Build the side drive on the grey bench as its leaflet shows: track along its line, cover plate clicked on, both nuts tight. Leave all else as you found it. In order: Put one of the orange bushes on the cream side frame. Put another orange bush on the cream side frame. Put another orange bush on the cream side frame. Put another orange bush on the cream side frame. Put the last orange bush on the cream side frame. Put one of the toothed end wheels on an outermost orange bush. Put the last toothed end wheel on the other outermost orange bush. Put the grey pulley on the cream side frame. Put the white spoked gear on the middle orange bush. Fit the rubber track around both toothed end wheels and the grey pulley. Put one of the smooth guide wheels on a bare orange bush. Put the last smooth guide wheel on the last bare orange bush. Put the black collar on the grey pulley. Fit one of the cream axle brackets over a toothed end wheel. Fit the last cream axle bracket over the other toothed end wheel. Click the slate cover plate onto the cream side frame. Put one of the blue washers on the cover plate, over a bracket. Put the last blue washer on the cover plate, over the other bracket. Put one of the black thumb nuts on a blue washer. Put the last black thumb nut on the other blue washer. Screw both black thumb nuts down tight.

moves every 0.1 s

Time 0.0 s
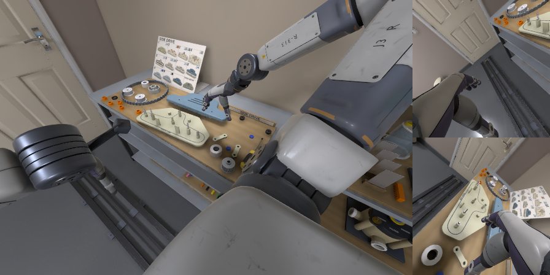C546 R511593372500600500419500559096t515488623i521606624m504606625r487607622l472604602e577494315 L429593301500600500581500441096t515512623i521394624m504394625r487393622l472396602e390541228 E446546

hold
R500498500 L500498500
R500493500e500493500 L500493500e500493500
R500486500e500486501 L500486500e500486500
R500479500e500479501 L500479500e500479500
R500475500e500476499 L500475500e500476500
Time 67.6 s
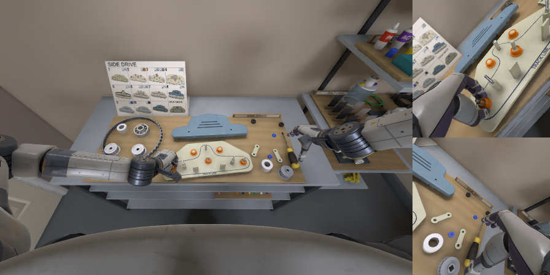C555 R591630331500600500500500600096t515488623i521606624m504606625r487607622l472604602e619510277 L463657320501600501473501404019t515471624i523438625m506437625r490457556l478459550e380574288 E500554

L500503500
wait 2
Lt500495499i500503499m500503499
Lt501500500i500501500m500501500
Lt500502500i500498500m500498500
Lt500504500i500495500m500496500
Lt500510500i500488500m500489500r500501502l500501501
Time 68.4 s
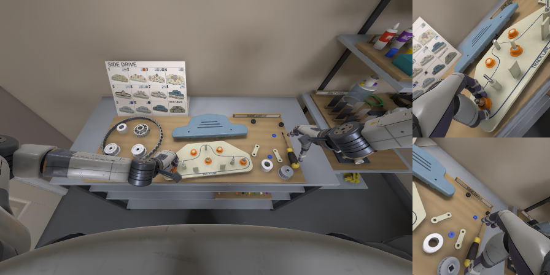C555 R591630331500600500500500600096t515488623i521606624m504606625r487607622l472604602e619510277 L463657320501600501473501404025t515475624i524435625m506434625r490457556l478459551e380575288 E500554

Lt500521500i500477500m500477500r500502506l501502505
Lt500520500i500478500m500478500r500501504l500501504
Lr500502504l501502504
Lr500501505l500501504
hold
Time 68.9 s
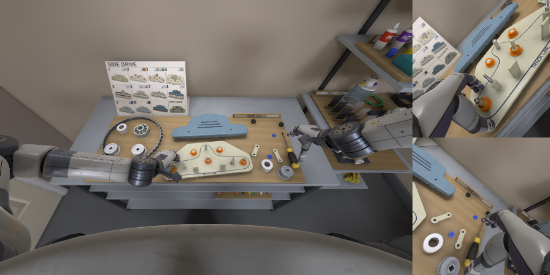C555 R591630331500600500500500600096t515488623i521606624m504606625r487607622l472604602e619510277 L463657320501600501473501404071t515496624i524411625m506410625r490460563l478461557e380575288 E500554

Lr500499503l500499503
Lr500500502l501500502
Lr500500501
hold
L499494500
L498485500500499500500
L488480504500496500500e490484494
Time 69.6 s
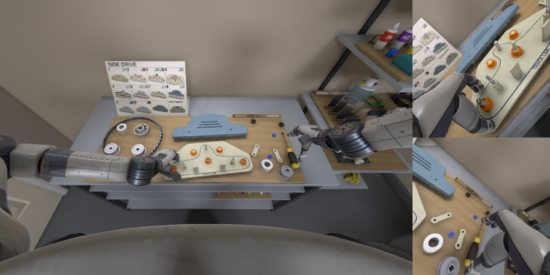C555 R591630331500600500500500600096t515488623i521606624m504606625r487607622l472604602e619510277 L463655320501600501474501403071t515496624i524411625m506410625r490460566l479461560e379573287 E500554

L472483509500491500500e484482485
L456488515500486500500e479481476
L448494517499484500500
L445498518499483500500
L443500519500482500500
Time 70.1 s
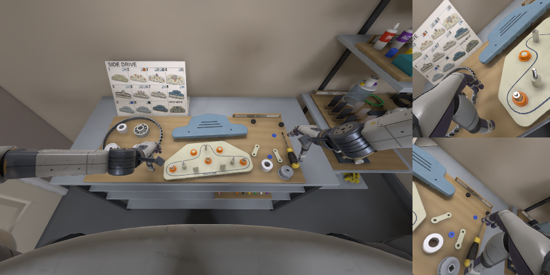C555 R591630331500600500500500600096t515488623i521606624m504606625r487607622l472604602e619510277 L442650327501600501496501400071t515496624i524411625m506410625r490460566l479461560e370565276 E500554

L445500519500482501500
L445499519500483501500e489489479
L444499519500483501500e491489482
L444499518500482500500e493490485
L444500518499482500500
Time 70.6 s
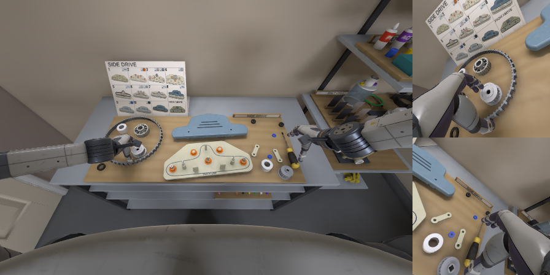C555 R591630331500600500500500600096t515488623i521606624m504606625r487607622l472604602e619510277 L414649336501600501526500404071t515496624i524411625m506410625r490460566l479461560e365560265 E500554

L445499519500482500500
L446499519500483501500
L449500517500484501500
L457499514500487501500
L468500510500490500500
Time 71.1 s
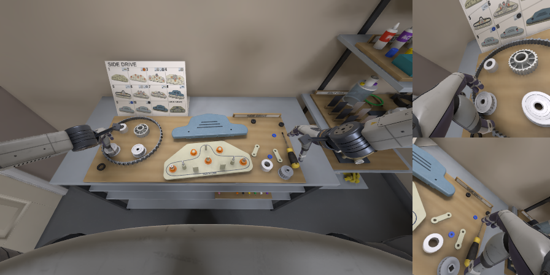C555 R591630331500600500500500600096t515488623i521606624m504606625r487607622l472604602e619510277 L389649345500600500552500415071t515496624i524411625m506410625r490460566l479461560e363559262 E500554

L481499507500494500500
L492500503
L498500501500499501500
hold
hold
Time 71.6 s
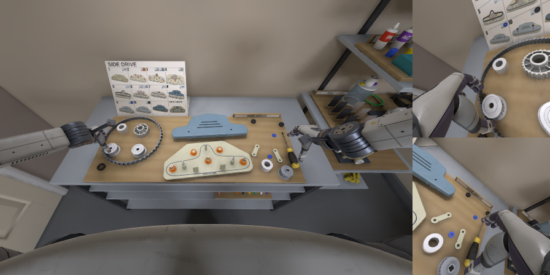C555 R591630331500600500500500600096t515488623i521606624m504606625r487607622l472604602e619510277 L384649347500600500557500418071t515496624i524411625m506410625r490460566l479461560e363559262 E500554

L501509500
L501518501
L500523501
L500523502e505505512
L500521501
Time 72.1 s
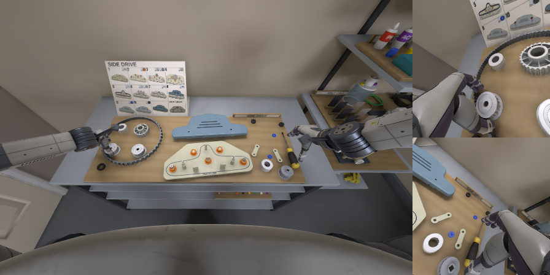C555 R591630331500600500500500600096t515488623i521606624m504606625r487607622l472604602e619510277 L384657347500600500557500418071t515496624i524411625m506410625r490460566l479461560e365562266 E500554

L500516500
L499510499
hold
hold
hold
Lt500495500i500506500m500505500
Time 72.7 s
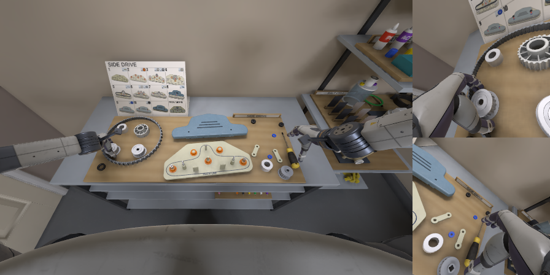C555 R591630331500600500500500600096t515488623i521606624m504606625r487607622l472604602e619510277 L384662347500600500557500418071t515496624i524411625m506410625r490460566l479461560e366563268 E500554

hold
Lt500495500i500506500m500505500
Lt500496500i500505500m500505500
Lt500496500i500505500m501505500
Lt500496500i500505500m501505500
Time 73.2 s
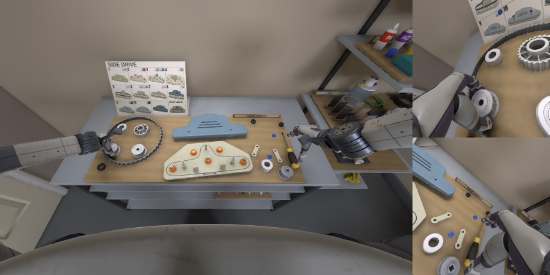C555 R591630331500600500500500600096t515488623i521606624m504606625r487607622l472604602e619510277 L384662347500600500557500418055t515489624i524420625m506419625r490460566l479461560e366563268 E500554

Lt500496500i500505500m500505500
Lt500496500i500505500m500505500
Lt500500499i499500500m499500500
Lt500492499i499503499m500502499r500500499l500499499
Lt501484498i499506499m500506498r500500497l500500498
Lt501479498i500510499m500509498l501500497
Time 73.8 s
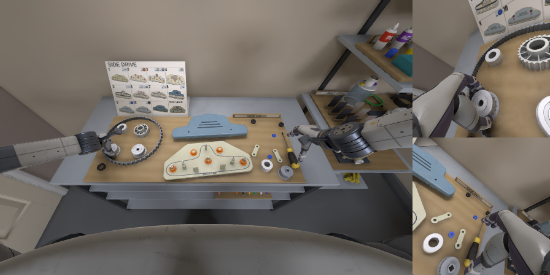C555 R591630331500600500500500600096t515488623i521606624m504606625r487607622l472604602e619510277 L384662347500600500557500418050t515487624i523422625m506422625r490460565l479461559e366563268 E500554

Lm500509498r500500497l501500497
Lt501480497i499512499m500511498r500500497
Lr500500497l500500498
Lr500500497l500500498
hold
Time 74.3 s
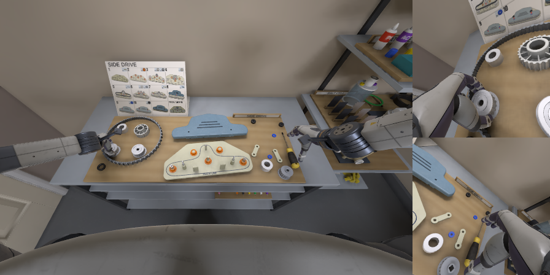C555 R591630331500600500500500600096t515488623i521606624m504606625r487607622l472604602e619510277 L384662347500600500557500418048t515486624i524423626m506422625r490460560l479461555e366563268 E500554

L500498500r500499497l500499498
L500490500
L501478501
L505463500500501500500r500499498l500499498
L511453499500503500500
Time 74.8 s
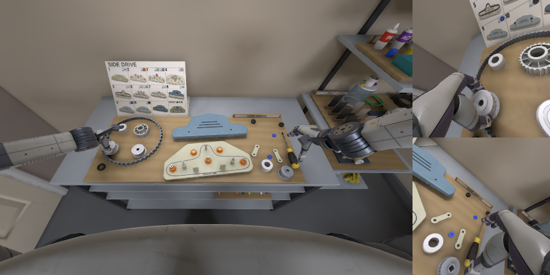C555 R591630331500600500500500600096t515488623i521606624m504606625r487607622l472604602e619510277 L384656347500600500557500418048t515486624i524423626m506422625r490459558l479460553e365560265 E500554

L525454498500506500500
L539462497500508500500r499498499l500499499
L550477496499510500500e502494509
L556489497499512500500
L560496496500513499500
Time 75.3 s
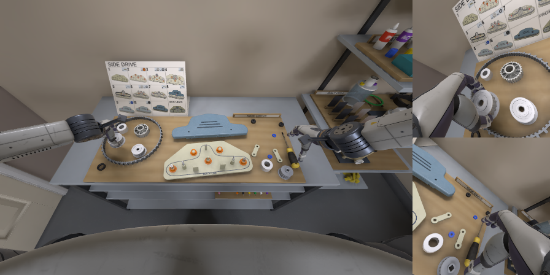C555 R591630331500600500500500600096t515488623i521606624m504606625r487607622l472604602e619510277 L404637346499600500544500410048t515486624i524423626m506422625r490457556l478458550e364556265 E500554

L560499495500512499500
L560499495500512500500e514504531
L559499496500512500500e517503534
L560499496500513500500
L559500495499512499500
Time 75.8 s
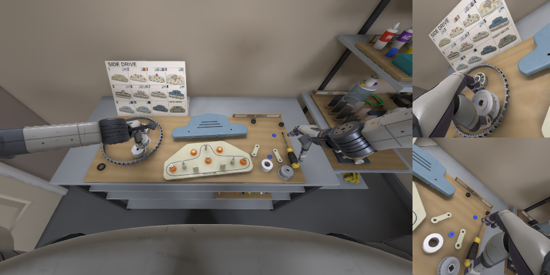C555 R591630331500600500500500600096t515488623i521606624m504606625r487607622l472604602e619510277 L434637343500600500524500403048t515486624i524423626m506422625r490457556l478458550e371559280 E500554

L560499495500513499500
L560498495500513499500e529505536
L560498496500512500500e534504538
L559499496500512500500e536505536
L560499496500512500500e537508533
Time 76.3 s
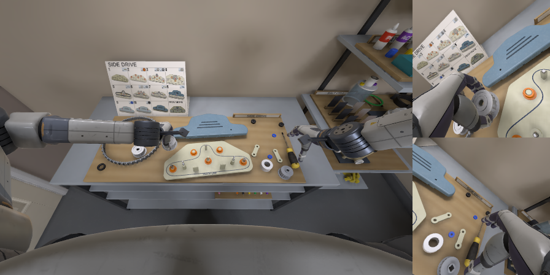C555 R591630331500600500500500600096t515488623i521606624m504606625r487607622l472604602e619510277 L464636341500600500503500400048t515486624i524423626m506422625r490457556l478458550e387562298 E500554

L560499495500513500500e540508531
L560498495500513499500e542505529
L558499495500512499500e545505526
L559498496500512500500e545503524
L560499495500512500500e548506521
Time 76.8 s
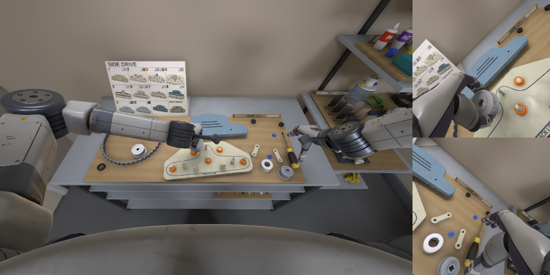C555 R591630331500600500500500600096t515488623i521606624m504606625r487607622l472604602e619510277 L491636339500600500483500401048t515486624i524423626m506422625r490457556l478458550e408565312 E500554

L560499495500512500500e548504518
L560499495500512499500e548503515
L558498496501513499500e547501512
L559498495501513499500
L555498496500512500500
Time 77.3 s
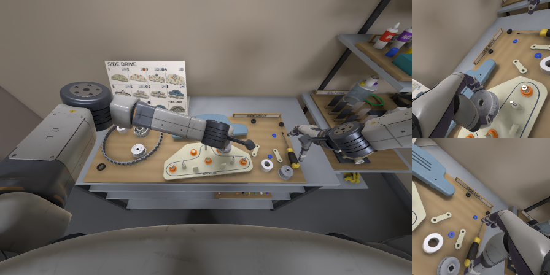C555 R591629331500600500500500600096t515488623i521606624m504606625r487607622l472604602e619510277 L523635336500600500461500408048t515486624i524423626m506422625r490457556l478458550e432566320 E500554

L551499496500510500500
L539499497500508500500e533500501
L529499497500506499500e524499500
L515499499
hold
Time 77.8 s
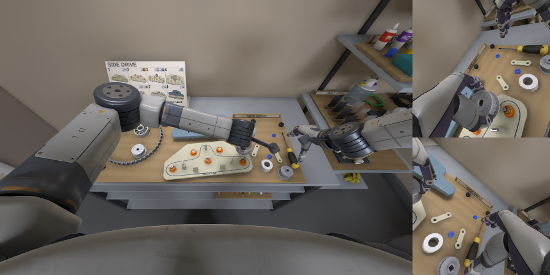C555 R591630331500600500500500600096t515488623i521606624m504606625r487607622l472604602e619510277 L542635334500600500449500414048t515486624i524423626m506422625r490457556l478458550e447567320 E500554

hold
hold
hold
L502506495501500500500
L504512490
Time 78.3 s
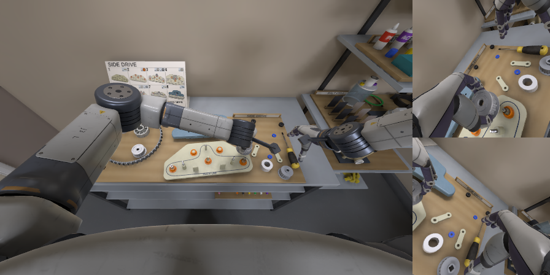C555 R591630331500600500500500600096t515488623i521606624m504606625r487607622l472604602e619510277 L542636334501600500449500414048t515486624i524423626m506422625r490457556l478458550e448568320 E500554

L505517485502500500500
L505517486
L504517489
L502515494
L501513498e502504499
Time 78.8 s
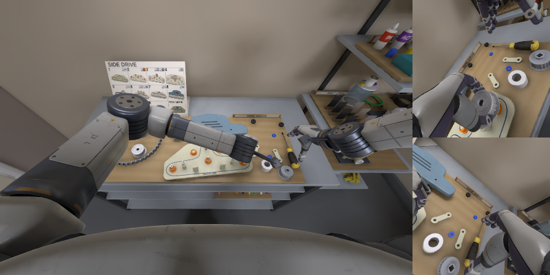C555 R591630331500600500500500600096t515488623i521606624m504606625r487607622l472604602e619510277 L544644328500600502449502414048t515486624i524423626m506422625r490457556l478458550e451574318 E500554

L500511500
L500510501
L500510500
L500511500
L500511500e499515495
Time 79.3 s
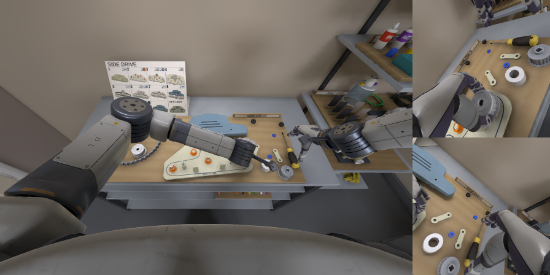C555 R591630331500600500500500600096t515488623i521606624m504606625r487607622l472604602e619510277 L544649328500600502449502414048t515486624i524423626m506422625r490457556l478458550e452577318 E500554

L500511500e498517494
L500511500e497516494
L500510500e499511496
L499509500
L500506500501500500500
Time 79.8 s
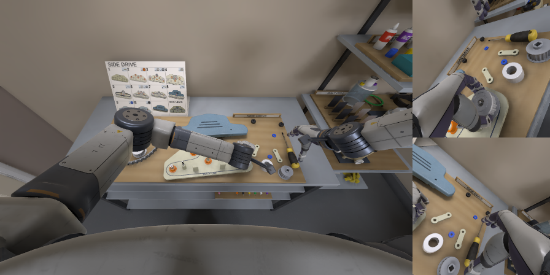C555 R591630331500600500500500600096t515488623i521606624m504606625r487607622l472604602e619510277 L544655328501600502449502414048t515486624i524423626m506422625r490457556l478458550e451584315 E500554

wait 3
Lt500490499i499506499m500505499
Lt500501500i500501500m500501500
Lt500502500i500498500m500498500
Lt500504500i500496500m500496500
Lt500509500i500488500m500489500r500501502l500501501
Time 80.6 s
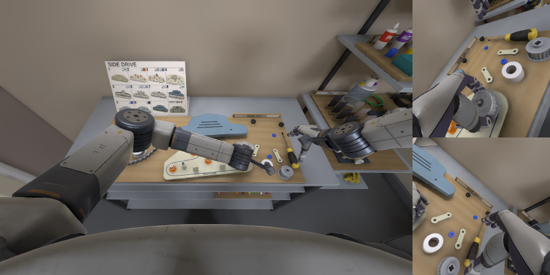C555 R591630331500600500500500600096t515488623i521606624m504606625r487607622l472604602e619510277 L544655328501600503449503414053t515489624i524421626m506420625r490457556l478458550e451584315 E500554

Lt500510500i500487500m500489500r501503503l501502505
Lt500506500i500492500m500493500r500501505l500501504
Lt500501500r500501503l501502504
Lr500499505l501501504
Li500501500r500501505l501501504
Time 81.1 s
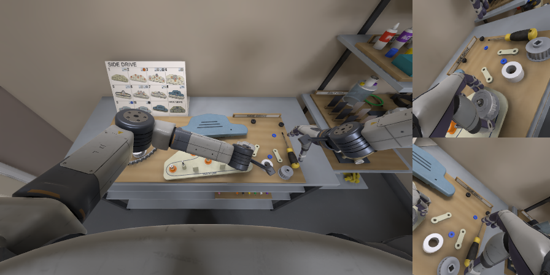C555 R591630331500600500500500600096t515488623i521606624m504606625r487607622l472604602e619510277 L544655328501600503449503414072t515497624i524409626m506410625r490459561l478461556e451584315 E500554

L499495500r500501505
L499485500r500500502
L495473501r500500501l500500501
L487463503500499500500e485477509
L473465505499498500500
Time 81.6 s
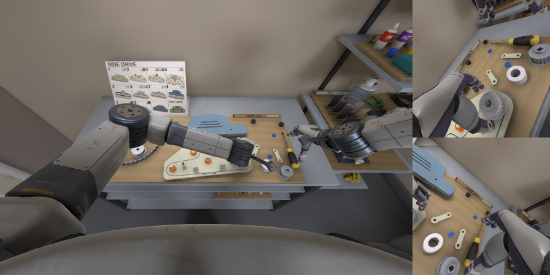C555 R591630331500600500500500600096t515488623i521606624m504606625r487607622l472604602e619510277 L542646329501600503450503414071t515496624i524410626m506410625r490460566l479461559e448579317 E500554

L459477506499497500500
L447490507499496500500e450488500
L443497507500495500500
L442499508500495500500
L443500507499495501500e447493488
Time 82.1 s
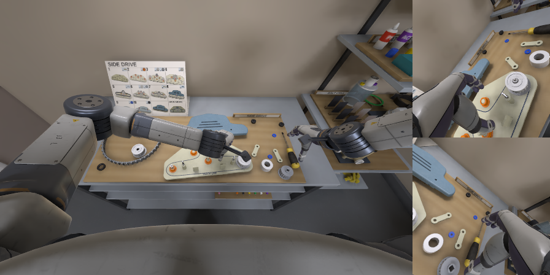C555 R591630331500600500500500600096t515488623i521606624m504606625r487607622l472604602e619510277 L517640332501600502456503410071t515496624i524410626m506410625r490460566l478461560e424573316 E500554

L444501507499496501500e449491485
L444501507499496500500e451488482
L443500508500496500500
L443500508500495500500
L444500508499495500500
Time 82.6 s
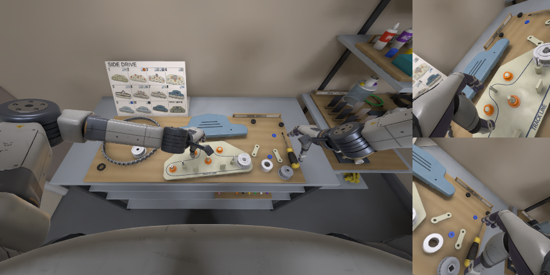C555 R591630331500600500500500600096t515488623i521606624m504606625r487607622l472604602e619510277 L489640336501600502463502407071t515496624i524410626m506410625r490460566l478461560e399568306 E500554

L444501507499495500500e458488470
L444500508499496501500e461485469
L444500507500496501500e463487466
L443499508500495500500e465488463
L443500507500495500500e469488463
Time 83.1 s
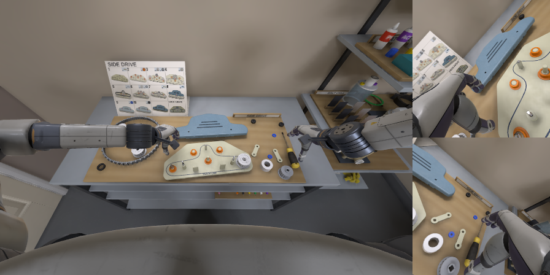C555 R591630331500600500500500600096t515488623i521606624m504606625r487607622l472604602e619510277 L460640340500600501470501404071t515496624i524410626m506410625r490460566l478461560e378562290 E500554

L444500508499496500500
L443501508499496500500
L442501508499495500500
L443501508500495500500
L447505507500496501500
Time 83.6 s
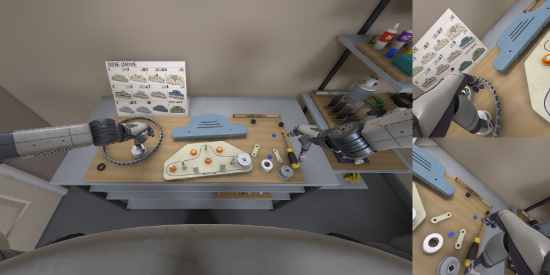C555 R591630331500600500500500600096t515488623i521606624m504606625r487607622l472604602e619510277 L432640344501600500478500402071t515496624i524410626m506410625r490460566l478461560e367558272 E500554

L453515506500496501500
L467521504500497500500e497499493
L481522503e500502500
L494515502
L499509500
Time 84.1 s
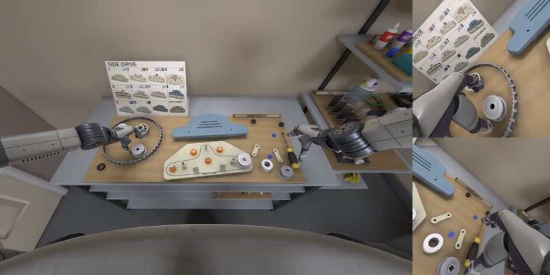C555 R591630331500600500500500600096t515488623i521606624m504606625r487607622l472604602e619510277 L417648346500600500482500402071t515496624i524410626m506410625r490460566l478461560e365558267 E500554

hold
hold
hold
L501508500
L501517500
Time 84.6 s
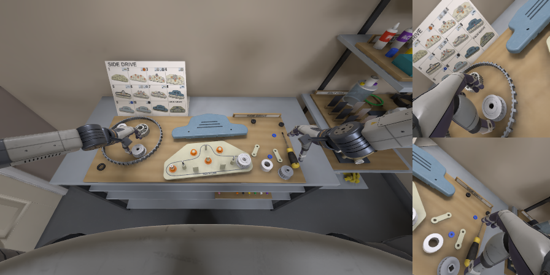C555 R591630331500600500500500600096t515488623i521606624m504606625r487607622l472604602e619510277 L417650346500600500482500402071t515496624i524410626m506410625r490460566l478461560e365559268 E500554

L501523500
L500523500500500501500
L500521500
L500517500
L500509500
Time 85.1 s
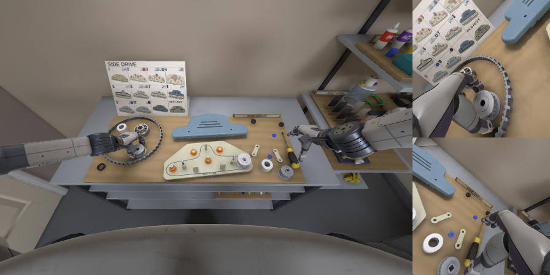C555 R591630331500600500500500600096t515488623i521606624m504606625r487607622l472604602e619510277 L417660346499600500482500402071t515496624i524410626m506410625r490460566l478461560e368564271 E500554

hold
L500500500
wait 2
Lt500495500i500503500m500505500
hold
Lt500495500i500503500m500505500
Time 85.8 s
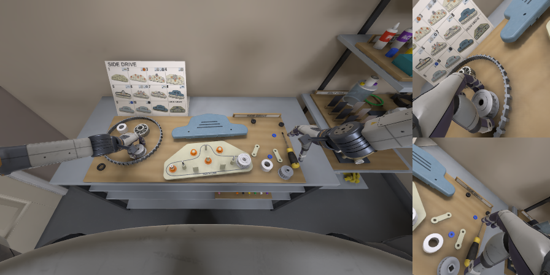C555 R591630331500600500500500600096t515488623i521606624m504606625r487607622l472604602e619510277 L417661346499600500482500402065t515493624i524412626m506414625r490460566l478461560e368564272 E500554

Lt500495500i500503500m500505500
Li500503500m500505500
Lt500496500i500503500m500505500
Lt500496500i500503500m500505500
Lt500496500i500504500m500505500
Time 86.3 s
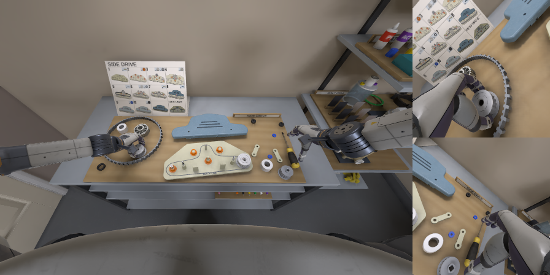C555 R591630331500600500500500600096t515488623i521606624m504606625r487607622l472604602e619510277 L417661346499600500482500402054t515488624i524417626m506420626r490460566l478461560e368564272 E500554

Lt500501500i500504500m500500499
Li500504500
Li500505500
Li500506499
Li500506500
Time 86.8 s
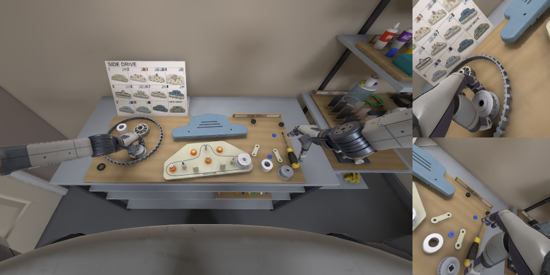C555 R591630331500600500500500600096t515488623i521606624m504606625r487607622l472604602e619510277 L417661346499600500482500402053t515489624i524422626m506420625r490460566l478461560e368564272 E500554

Lt500492499i499503499m500503500
Lt501483498i499505499m500506499r500500497l501500498
Lt502476496i499509498m500509498
Lt502480497r500500497l501499497
Lt502480497i499513498m500510498r500500497l501500497
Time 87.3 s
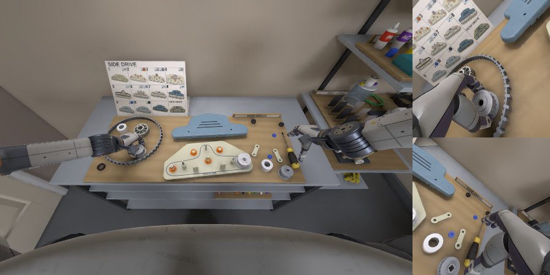C555 R591630331500600500500500600096t515488623i521606624m504606625r487607622l472604602e619510277 L417661346499600500482500402048t515486624i524423625m506421625r490460563l479461557e368564272 E500554

Lr500500497l501500497
Lr500500497l500500498
Lr500500497l500500498
L500498500
L501490500r500499498l500499498
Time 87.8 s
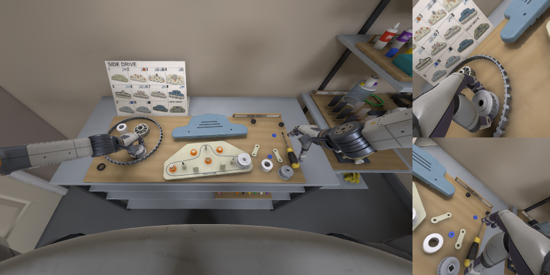C555 R591630331500600500500500600096t515488623i521606624m504606625r487607622l472604602e619510277 L417661346499600500482500402048t515486624i524424625m507422625r490460559l479461553e368564271 E500554

L504480498
L518472492500501500500
L533470485500502500500r499499499l500499499e499490500
L544472480500503500500
L549475478500503500500
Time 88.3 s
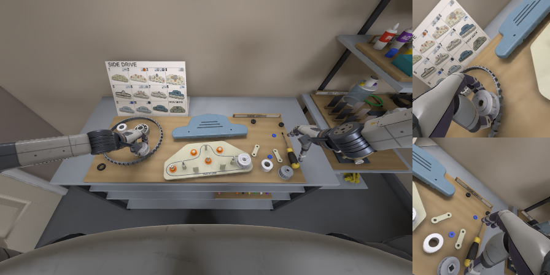C555 R591630331500600500500500600096t515488623i521606624m504606625r487607622l472604602e619510277 L428649341499600500480500402048t515486624i524424625m507422625r490459557l478459552e367561271 E500554

L551477477499503499500r500499499l500499499
L551477477499503499500
L548479477500503500500e512502523
L545480479500503500500e515501526
L535484484
